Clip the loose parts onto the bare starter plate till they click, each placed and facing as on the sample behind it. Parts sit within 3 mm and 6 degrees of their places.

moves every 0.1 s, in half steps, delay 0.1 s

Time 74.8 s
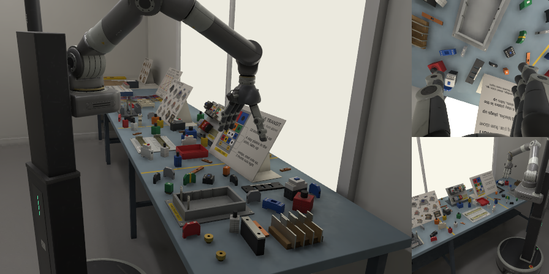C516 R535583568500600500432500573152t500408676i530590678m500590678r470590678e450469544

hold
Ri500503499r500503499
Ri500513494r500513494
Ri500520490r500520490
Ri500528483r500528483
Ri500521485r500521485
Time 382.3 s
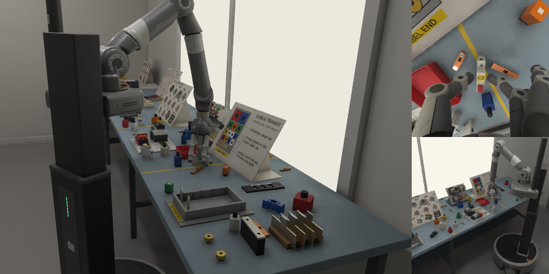C516 R495633639499600497485497401030t500472676i530617663m500525678r470618663e467469639

Ri500508493
Ri500505495r500505496
hold
Ri500502498
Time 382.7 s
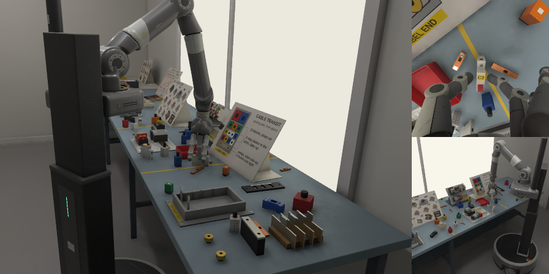C516 R495633639499600497485497401030t500472676i530623658m500525678r470625657e467469639

hold
hold
R500480500t500492500m500509500
R500460500500496500500t500483500m500517500
R499452498500482500500t500476500m500524500
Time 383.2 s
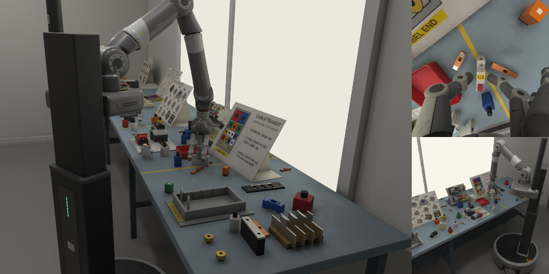C516 R495630639499600497486497401038t500469676i530625657m500530678r470625657e464466639

R499456498500464500500t500473500m500526500
R500468500501444502500t500478500m500521500
R500480500501432502500
R500484500502428499500
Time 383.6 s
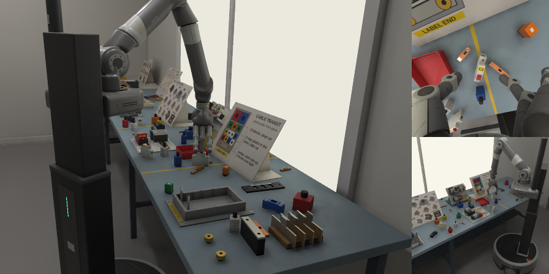C516 R495621639499600498519498402093t500441676i530625657m500558678r470625657e461459634

R498484501502426499500
R500486500501428502500
R502486499501428502500
R502488499501428502500
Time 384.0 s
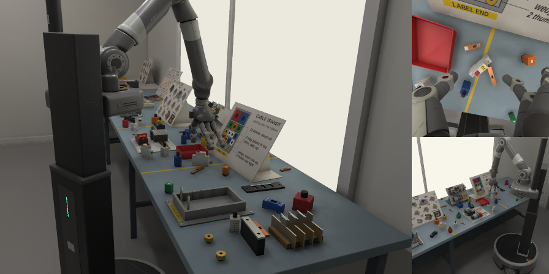C516 R495618639501600499575499434101t500437676i530625657m500561678r470625657e461456627

R502490499501430502500
R500500500501436502500
R500512500501444502500
R500522500501462502500
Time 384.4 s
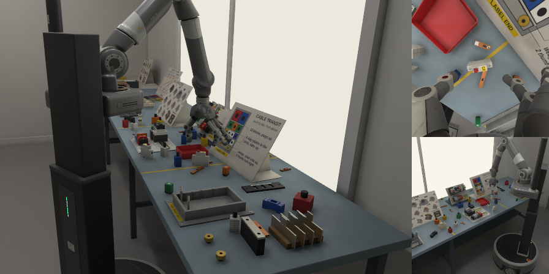C516 R495617639500600500596500473101t500437676i530625657m500561678r470625657e464456622

R500524500500482500500
R500514500
R500504500
hold
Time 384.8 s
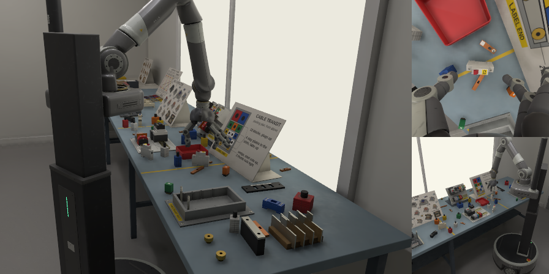C516 R495621639500600500599500486101t500437676i530625657m500561678r470625657e467458623

hold
hold
R498518501
R498536501502500499500
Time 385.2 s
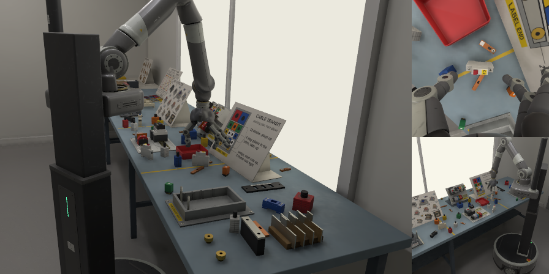C516 R495622639500600500599500486101t500437676i530625657m500561678r470625657e468459624

R500548500
R500552500
R498546501
R500536500
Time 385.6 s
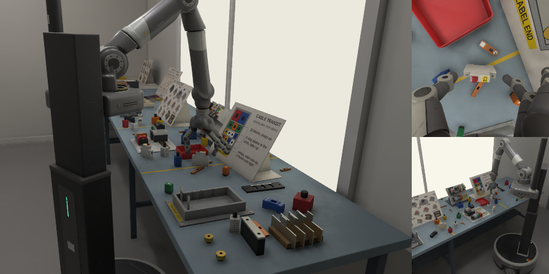C516 R495632639500600500599500486101t500437676i530625657m500561678r470625657e474468627

R500520500
hold
hold
hold
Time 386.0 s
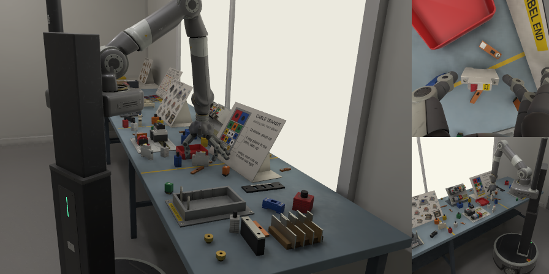C516 R495636639500600500599500486101t500437676i530625657m500561678r470625657e476470628

hold
Rt500510500m500492500
Rt500513500m500489500
Rm500489500
Rm500490500
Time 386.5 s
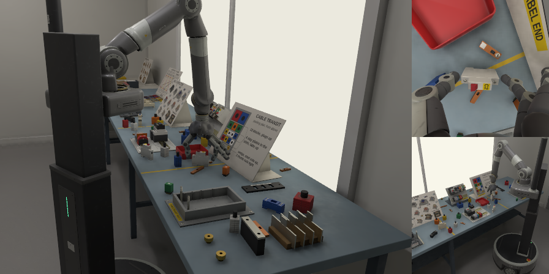C516 R495636639500600500599500486084t500446676i530625657m500553678r470625657e476470628

Rt500497500m500495500
Rt500499500m500499500
Rt500514498i500497503m500478496r500498502
Rt500530494i500494505m500457487r500494505
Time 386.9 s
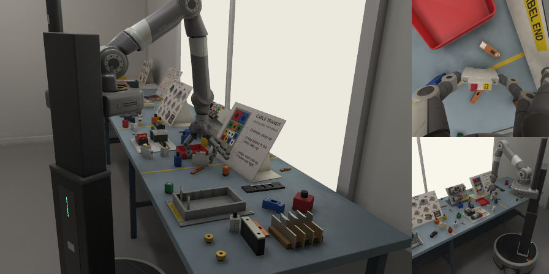C516 R495636639500600500599500486078t500447676i530624657m500548678r470625657e476470628

Rt500541489i500493506m500444478r500491508
Rt500536491i500492506m500449482r500492507
Rt500534493i500492506m500452485r500492506
Rt500529494i500492506m500458488r500492506
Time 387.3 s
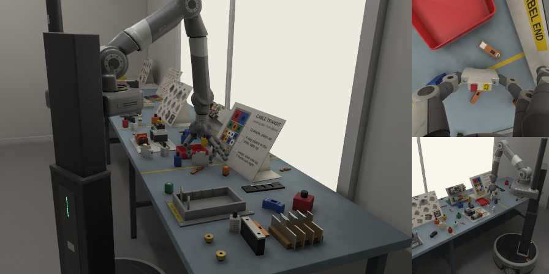C516 R495636639500600500599500486073t500450675i530615664m500546677r470614666e476470628

Rt500526496i500492505m500462491
Rt500523496i500492505m500465492r500498501
Rt500522497i500492505m500467493
R500488500t500521497i500492505m500469493
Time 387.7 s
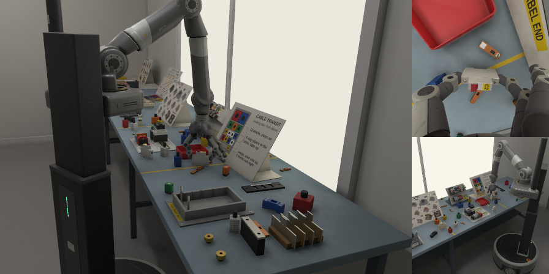C516 R495636639500600500599500486073t500450675i530607670m500546678r470608670e476470628

R500468500i500492504r500497502
R498438501i500493503r500495503
R495410506e449430464
R484396523501496502500i500497502r500498501e433424469
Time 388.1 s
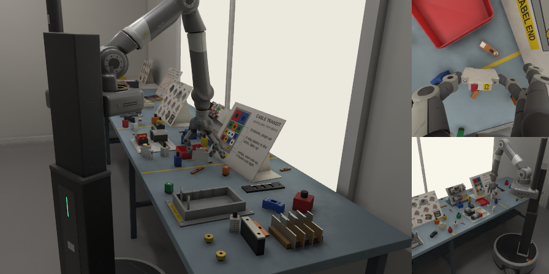C516 R495626639501600501599499486073t500450675i530597675m500547678r470604672e468460623

R469398543499490503500i500498501r500498501e419428485
R451418570498486501500e421446505
R439446588500484500500
R431470598498480501500
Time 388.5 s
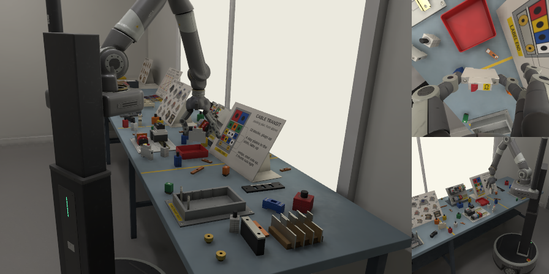C516 R486606651501600501600499494073t500450675i530595676m500547678r470602673e451447623

R427488603498478501500r500498501
R427498606501478502500
R427500603501478502500
R429500602500478500500
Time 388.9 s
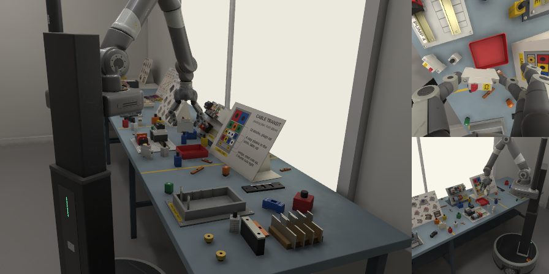C516 R468603677500600500599500513073t500450675i530594676m500547678r470601674e443448635

R427500603500478500500
R427500603501478502500
R427498603503480501500
R431498598503482501500
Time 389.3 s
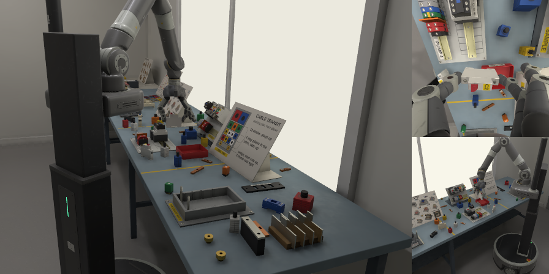C516 R452603700500600500596500529073t500450675i530594676m500547678r470600674e435453647

R434498591502486499500
R447500575500490500500
R463500552501494502500
R480498528503496501500
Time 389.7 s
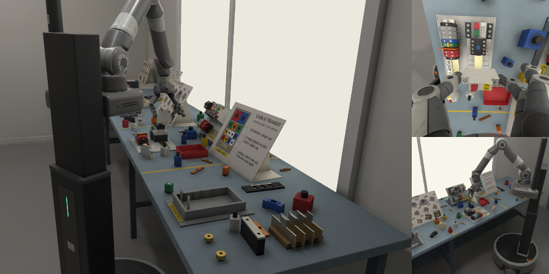C516 R441604715500600500593500537073t500450675i530594676m500547678r470600674e429457655

R494498509
hold
hold
hold
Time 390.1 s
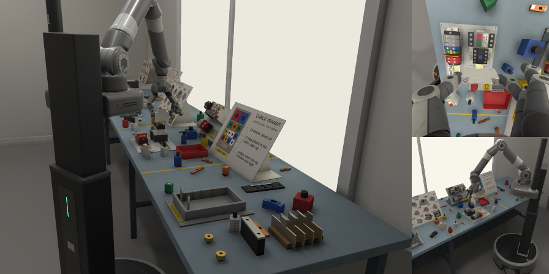C516 R439603718500600501593500538073t500450675i530594676m500547678r470600674e429458655

hold
hold
Ri500495501r500496501
Ri500490503r500493503
Ri500490503r500492503
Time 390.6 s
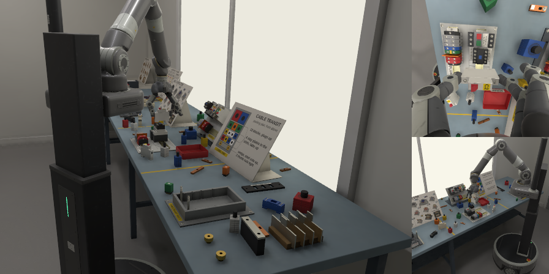C516 R439603718500600501593500538073t500450675i530590678m500547678r470596676e429458655

Ri500490502r500491503
Ri500491501r500492502
Ri500492501r500492502
Ri500492500r500492501
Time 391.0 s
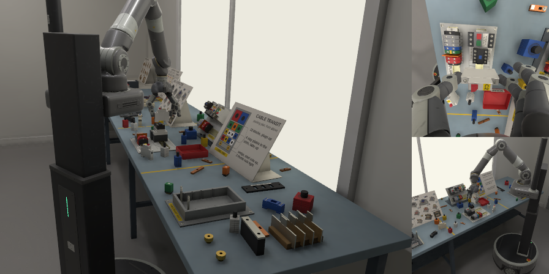C516 R439603718500600501593500538074t500450676i530578680m500546678r470586679e429458655

Ri500492500r500492501
hold
hold
hold
hold
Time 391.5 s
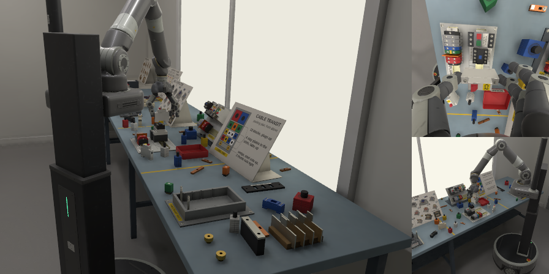C516 R439603718500600501593500538074t500449676i530570680m500546678r470578680e429458655

Ri500492499r500497499
Rr500492500
Ri500492499r500492500
Ri500495499r500491500
Rr500492500
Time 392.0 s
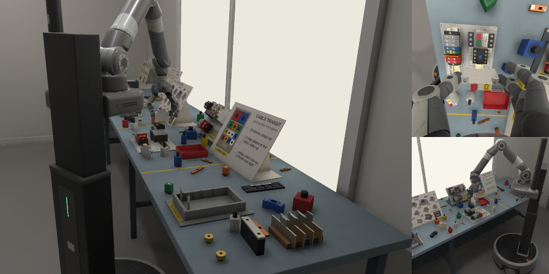C516 R439603718500600501593500538074t500449676i530561678m500546678r470569680e429458655

Rr500492499
Rr500493499
hold
hold
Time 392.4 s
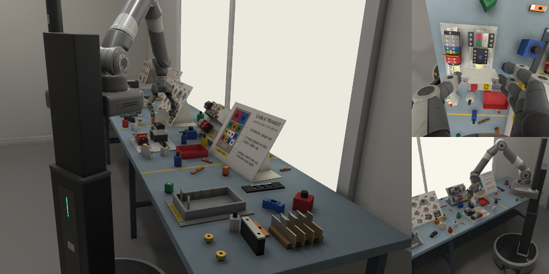C516 R439603718500600501593500538074t500450676i530559678m500546678r470560679e429458655

R500518500
R500538500e514524520
R500560500
R500574500500500500500
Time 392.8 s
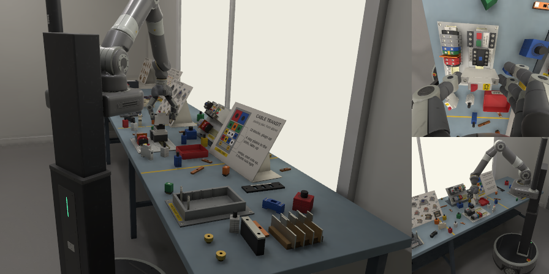C516 R439611718500600501593500538074t500450676i530559678m500546678r470560679e431462659

R499578498
R499574498500500500500
R499560498
R500540500
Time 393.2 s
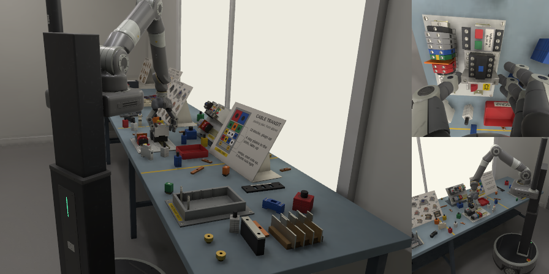C516 R439629718500600500593500538074t500450676i530559678m500546678r470560679e432473668

R500518500
hold
R500498500
hold
hold
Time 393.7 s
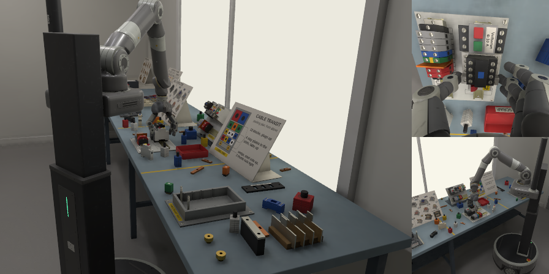C516 R439630718500600500593500538074t500450676i530559678m500546678r470560679e432475669

R498506501
R498512501
R499514503
R499512503
R500512500
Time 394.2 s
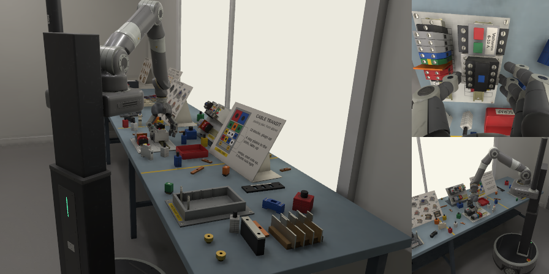C516 R439633718500600500593500538074t500450676i530559678m500546678r470560679e432478670

R500512500
R500514500
R499522498
R499528498
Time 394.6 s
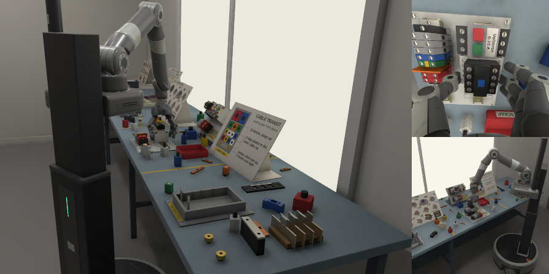C516 R439634718500600501593500538073t500450676i530559678m500546677r470560679e432479671

R500530500
R500530500
R499528498499498498500
R499526498
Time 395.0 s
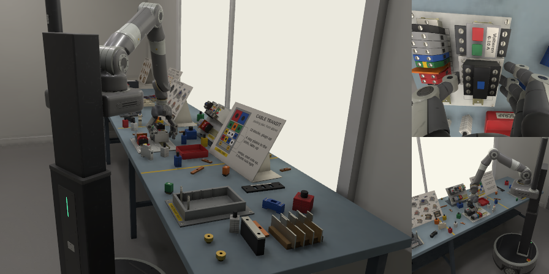C516 R439635718500600501593500538073t500449675i530559678m500546676r470560679e432479672

hold
R499524498
R499514498
R499504498
